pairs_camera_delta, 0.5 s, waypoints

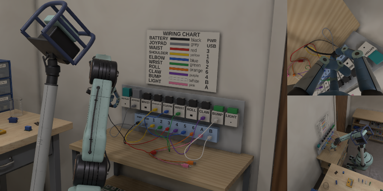R -166 53 1807, 21 78 59, 42 -61 67, 21, tips 0 28 100, 12 3 143, -15 2 144. Base. Camera 652, 1 -98 -22

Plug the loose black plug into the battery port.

position x=+8 y=-8 z=+101 rotation rx=+4.5 ry=+3.8 rz=-1.8 grip=-14 thumb thumb_x=+0 thumb_y=+0 thumb_z=+0 index index_x=-17 index_y=-2 index_z=-9 middle middle_x=+15 middle_y=-3 middle_z=-7 | base forward=+0 left=+0 turn_left=+0.0
